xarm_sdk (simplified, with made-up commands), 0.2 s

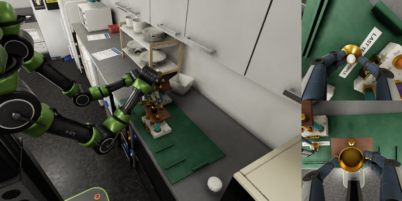R 625 0 1231, 32 1 -95, 5 -100 1, 58, tips 0 -39 145, 12 36 146, -12 37 147. L 675 248 1045, 0 0 -100, 89 46 0, 30, tips 0 24 145, 12 -23 146, -12 -22 146. Base. Camera 241 -701 1856, 36 70 -62, 89 -46 -1
right.set_servo_cartesian([624.7, -0.2, 1231.0, 179.5, -18.8, 3.2])
right.set_gripper_position(394)
right.move_thumb(0.0, -38.8, 145.5)
right.move_index(11.5, 36.5, 146.4)
right.move_middle(-11.5, 37.1, 146.8)
left.set_servo_cartesian([674.5, 248.0, 1045.5, 179.9, -0.1, 117.6])
left.set_gripper_position(200)
left.move_thumb(0.0, 24.1, 145.3)
left.move_index(11.5, -22.8, 146.3)
left.move_middle(-11.5, -22.4, 146.2)
base.move(0.0, 0.0, 0.0)

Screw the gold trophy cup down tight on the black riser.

right.set_servo_cartesian([624.1, -1.0, 1232.0, 179.7, -28.9, 37.2])
right.set_gripper_position(398)
right.move_thumb(0.0, -38.6, 145.5)
right.move_index(11.5, 36.6, 146.3)
right.move_middle(-11.5, 36.8, 146.8)
left.set_servo_cartesian([674.9, 247.7, 1045.3, 179.9, -0.2, 117.6])
left.set_gripper_position(204)
left.move_thumb(0.0, 24.4, 145.3)
left.move_index(11.5, -23.2, 146.4)
left.move_middle(-11.5, -22.8, 146.2)
base.move(-0.1, 0.1, 0.0)
